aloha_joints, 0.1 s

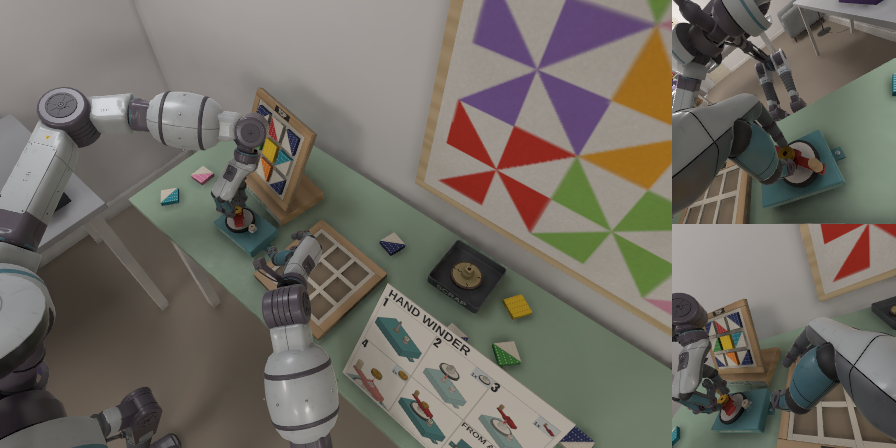R joints 87 41 -41 122 59 -61 82, 713 18 180, -3 82 -57, 100 3 -1, 28, tips 21 24 153, 22 91 155, 9 54 92. L joints -34 135 64 89 137 -100 -124, 686 258 103, 1 -3 -100, 95 31 0, 11, tips 22 -36 153, 23 -79 154, 9 -56 79. Torso joints 292. Base. Camera 474 -546 1099, 33 47 -81, 80 -60 -2
[-0.587, 2.354, 1.126, 1.549, 2.384, -1.737, -2.156, 0.10, 0.022, -0.036, 0.153, 0.023, -0.079, 0.154, 0.009, -0.056, 0.079, 1.519, 0.714, -0.709, 2.137, 1.033, -1.065, 1.439, 0.23, 0.021, 0.024, 0.153, 0.022, 0.091, 0.155, 0.009, 0.054, 0.092, 0.292, 0.000, 0.000, 0.000]

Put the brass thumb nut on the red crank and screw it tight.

[-0.601, 2.424, 1.155, 1.583, 2.202, -1.918, -2.506, 0.00, 0.023, -0.052, 0.149, 0.025, -0.066, 0.149, 0.009, -0.056, 0.079, 1.519, 0.714, -0.709, 2.138, 1.033, -1.065, 1.439, 0.23, 0.021, 0.025, 0.153, 0.022, 0.091, 0.155, 0.009, 0.054, 0.092, 0.292, 0.000, 0.000, 0.000]
